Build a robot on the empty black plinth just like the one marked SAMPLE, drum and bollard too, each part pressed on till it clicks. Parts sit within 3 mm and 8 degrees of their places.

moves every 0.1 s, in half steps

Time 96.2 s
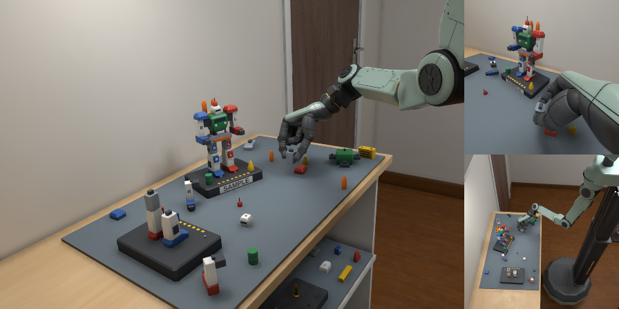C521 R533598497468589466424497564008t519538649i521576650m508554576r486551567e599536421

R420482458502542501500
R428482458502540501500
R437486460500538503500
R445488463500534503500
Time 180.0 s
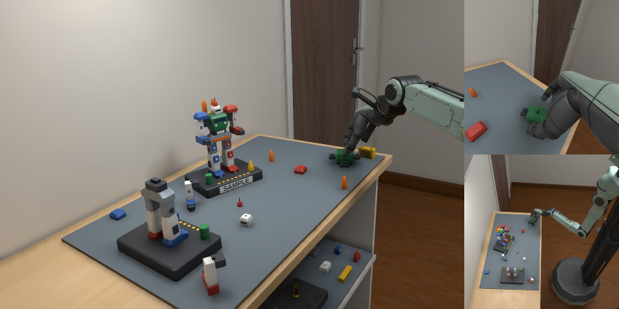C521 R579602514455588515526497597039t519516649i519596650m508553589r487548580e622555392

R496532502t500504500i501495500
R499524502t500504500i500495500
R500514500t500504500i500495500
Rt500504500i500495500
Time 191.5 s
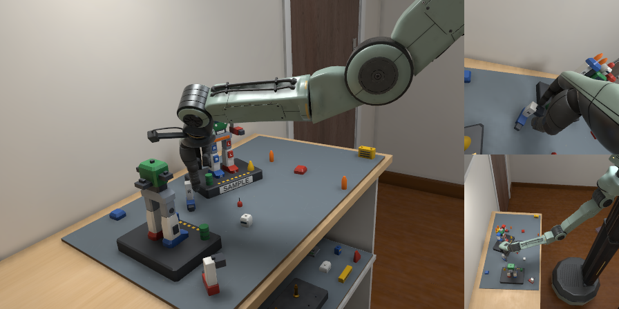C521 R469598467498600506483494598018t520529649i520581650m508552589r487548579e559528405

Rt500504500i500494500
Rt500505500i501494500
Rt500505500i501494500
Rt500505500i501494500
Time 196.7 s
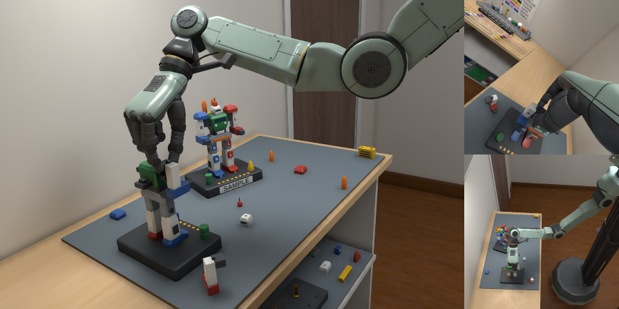C521 R464562412497600496436495423007t520536648i521571650m508554575r487552568e558526409

R497504503
R500504500
R500506500
R500506500
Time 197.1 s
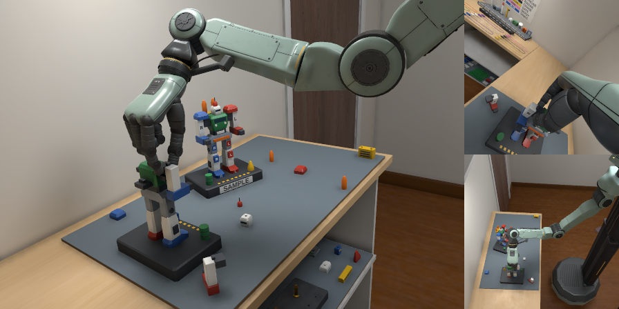C521 R464564412498600495437495422007t520536648i521571650m508554575r487552568e558525409

R500508500
R500510500
R500508500
hold
hold
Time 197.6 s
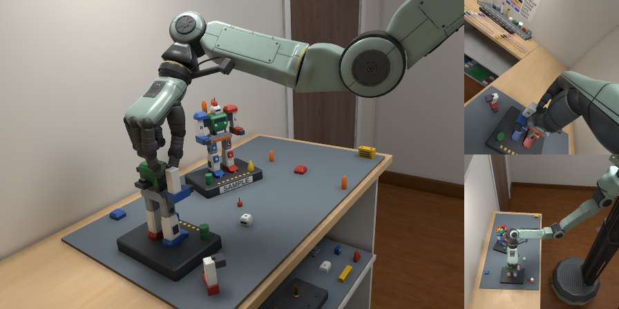C521 R464565412498600495437495423007t520536648i521571650m508554575r487552568e558525409

R500510500t504525492i504477491
R500516500t504526491i504475490
R502520501t504527491
R502524501
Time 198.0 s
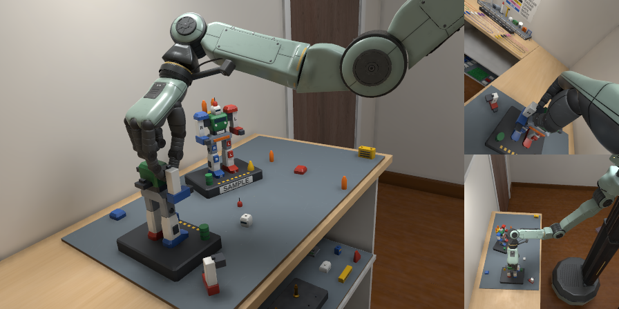C521 R464566412497600496437495423007t520537648i521571650m508554575r487552568e558525409

R500524500501500498500t504526491
R500520500
R500510500
R500502503
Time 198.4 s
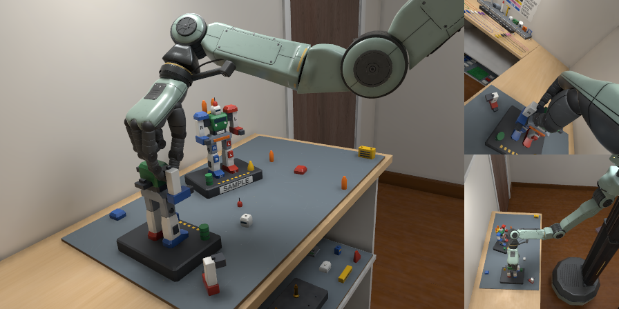C521 R464566412497600496437495423006t520537648i521571650m508554575r487552568e558525409

R499496502498500499500
R500492500498500499500
hold
hold
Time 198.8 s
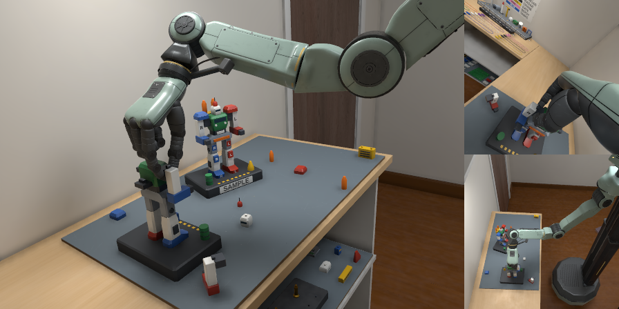C521 R463565412499600495437496423007t520537648i521571650m508554575r487552568e558525409

hold
R501494498t501514496i502487496
R500492500t501500500i500499500
R502492501t500499500i500501500
R503490500
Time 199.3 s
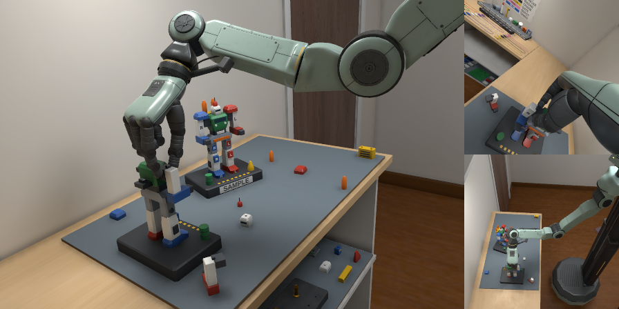C521 R463564412498600495437495423010t520535649i521574651m508554575r487552568e558525409

R503484500t500500499i500500499
R503480497498504499500t500499500i500500499
R509472489497520495500t500495500i499505500m500500501r500500501
R518472479494540492500t500492500i499510500m500500502r500498505
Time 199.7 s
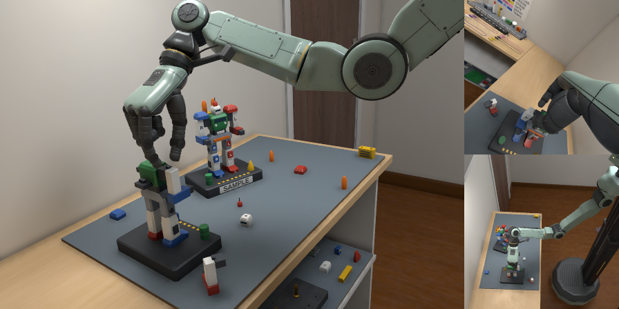C521 R465559410500600494429496430014t520532648i521576650m508554576r487552569e559526409

R526486472491554492500t500490500i499512500m500499509r500497508
R529504472490560494500t499490500i499512500m500499506r500497508
R528514474487562494500i499508500m500499509r500499506
R525516477485564496500t500497500m500500507
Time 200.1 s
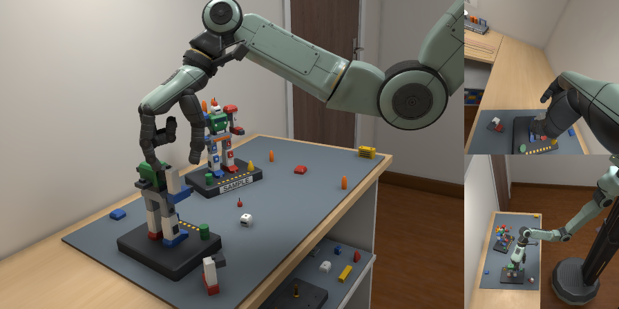C521 R470559405500599486407495464030t519521648i519589650m508552584r487548577e571538401

R524514478487564497500r500500502
R524514478486562498500
R524514478486562501500
R524514478487564502500
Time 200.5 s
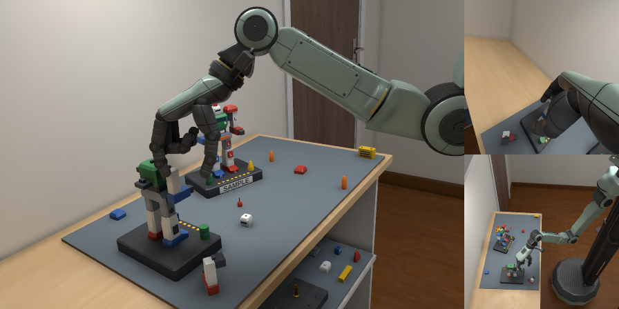C521 R476562399490597476402495519032t520521648i519591650m508553589r487548579e585547393

R524514478487562502500
R522516477489560504500
R522516477489560507500
R522516477491558508500
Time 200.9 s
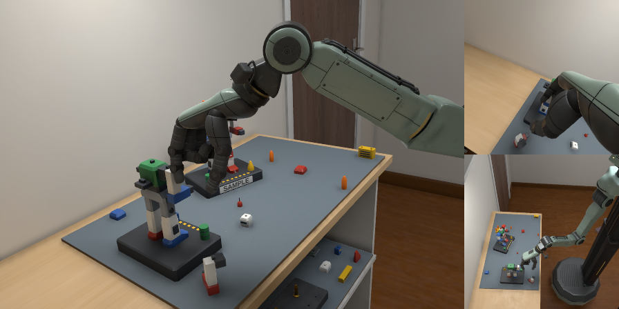C521 R480565394474593475422495562032t520521648i519591650m508553589r487548579e597552385

R524518475492556509500
R524520475492556509500
R523520473494554508500
R523524473495550509500
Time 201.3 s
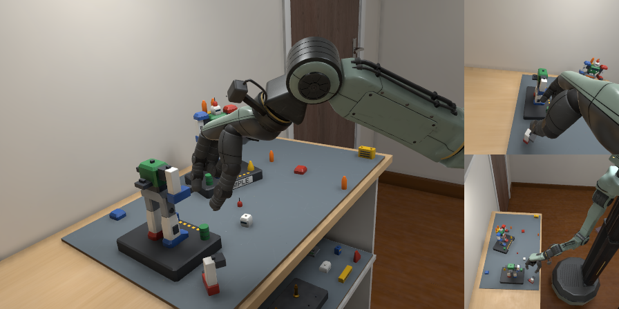C521 R485569389459590484454495589032t520521648i519591650m508553589r487548579e605554380

R518526476496540507500
R514528483497526503500
R509522489499514502500
R504514495500506500500
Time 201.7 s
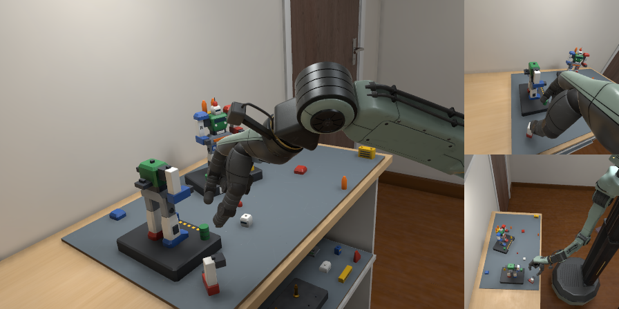C521 R488574386453588491471495596032t520521648i519591650m508553589r487548579e607554378

R501506498
hold
hold
hold
R500504500
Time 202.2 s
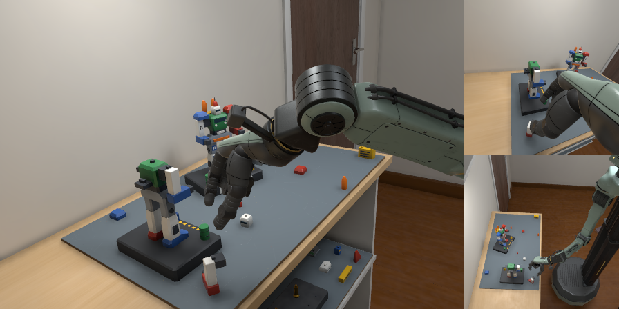C521 R488575386454588491471495596032t520521648i519591650m508553589r487548579e608554378

R500516500e500516500
R500534500e500534500
R500546500e500542500
R500548500e502542501
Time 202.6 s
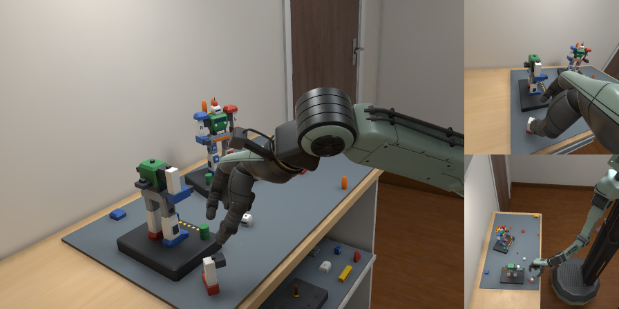C521 R488583386454588491471495596032t520521648i519591650m508553589r487548579e608560378

R500546500e502542501
R500542500e500542500
R500534500e498540499
R500520500e496534499
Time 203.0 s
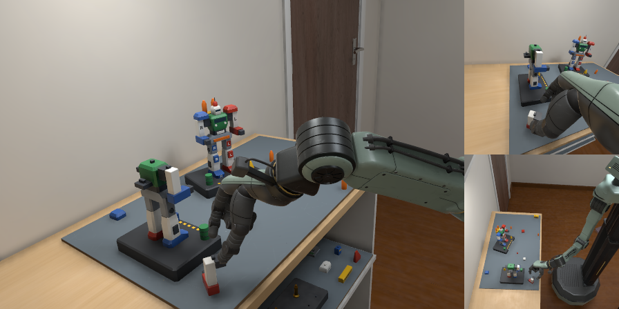C521 R488591386454588491471494596032t520521648i519591650m508553589r487548579e608569378

hold
hold
hold
hold
hold
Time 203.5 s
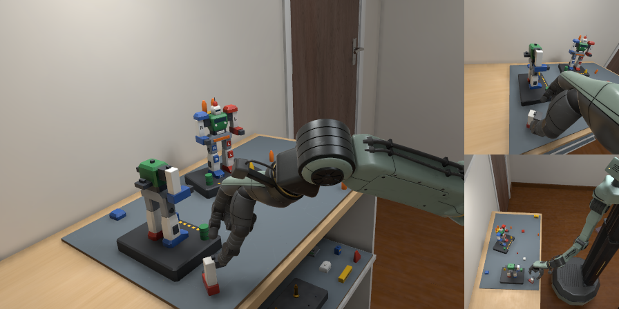C521 R488592386454588491471495596032t520521648i519591650m508553589r487548579e607571378

R500512500t500503500i500497500
R501522498t500505500i500495500
R501526498i500495500
R500526500t500504500i501495500
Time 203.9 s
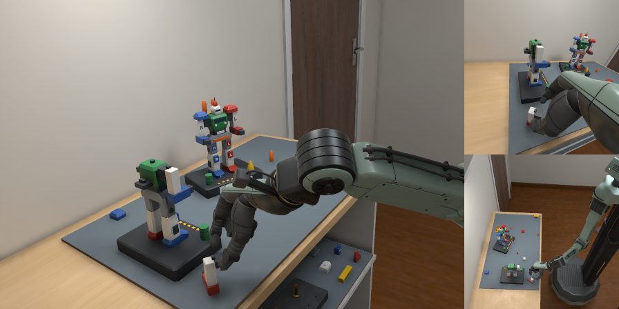C521 R488595386454588491471495596026t520525648i519587650m508553589r487548579e608572378

R500522500t500503500i501495500
R500514500t499503500i500495500
Rt500503500i500496500
Rt500503500i500496500
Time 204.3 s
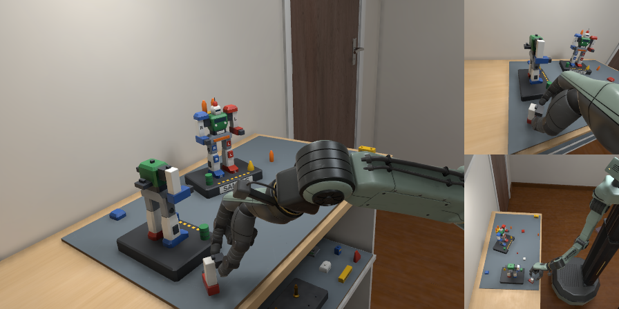C521 R488599386454588491471495596019t519528648i520581650m508553589r487548579e609572378

Rt500504500i500495500
Rt500504500
Rt500504500i501495500
Rt500504500i501495500
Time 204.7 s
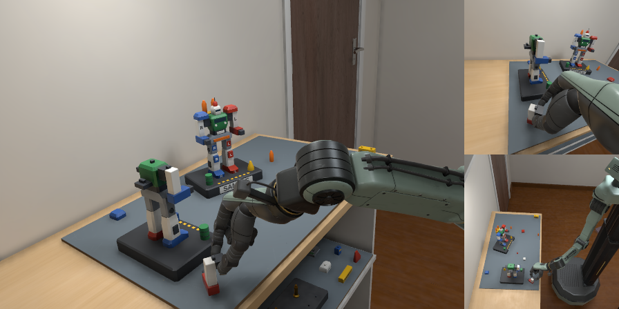C521 R488599386454588491471495596012t520533648i521576650m508553589r487548579e609572378

Rt500504500i501495500
Rt499504500i500495500
R500502500t500503499i500496499
R500504500t501511497i502489496m500500497r500500497
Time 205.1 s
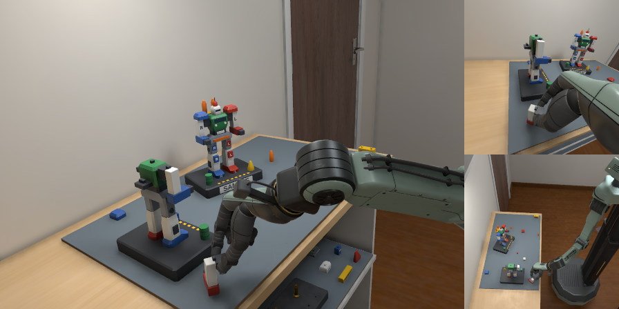C521 R488599386454588491471495596008t519535649i521573651m508553589r487548579e609572378

Rt502518494i503482493m500500496r500500496
Rt502519494i503481493m500500496
Rt502520494i503481493m500500496r500500497
Rm500500496r500500497
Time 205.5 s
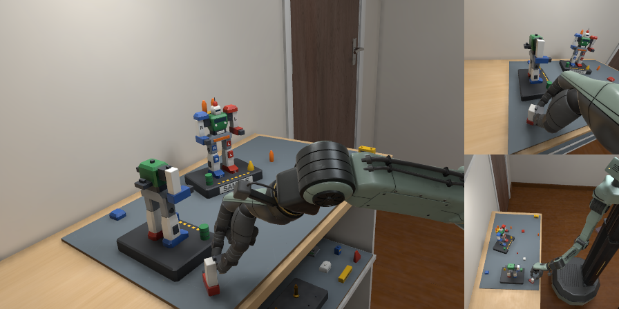C521 R488599386454588491471495596007t519536648i521571650m508553584r487548575e609572378

R500500500m500500496r500500497
R501492498500502500500m500500496r500501497
R500482497500508500500m500500496r500501497
R493470489500528497500
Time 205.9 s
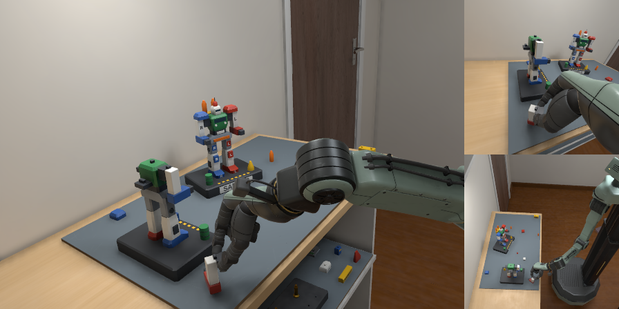C521 R488598386454588492473495596007t519536648i521571650m508553580r487549571e608571378

R486462483501548496500t503519494m500501497r500501497
R469454487501554496500
R451450495500552497500
R437446509500546500500m500500499r499502499
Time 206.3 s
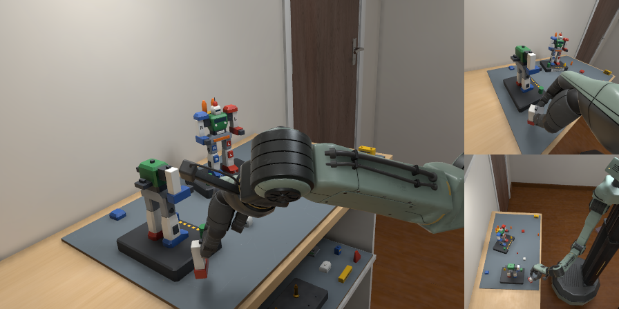C521 R482588384455589510511495599007t519536648i521571650m508554576r487550568e587565370

R427446522500540503500
R419448531500534503500
R412448538500528503500
R414452545500522503500
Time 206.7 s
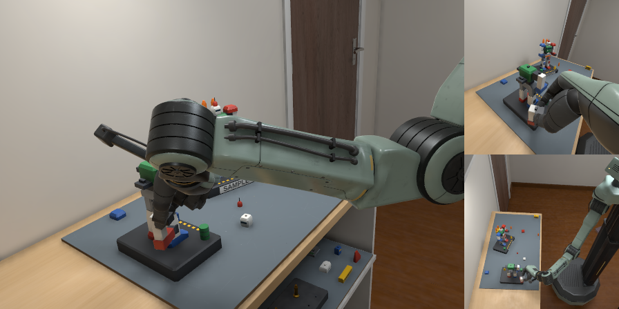C521 R467578389457588521535495593007t519537648i521571650m508554576r486552567e562550367

R419454549500518503500
R428458554500516503500
R439462556500514503500
R448464555500512503500
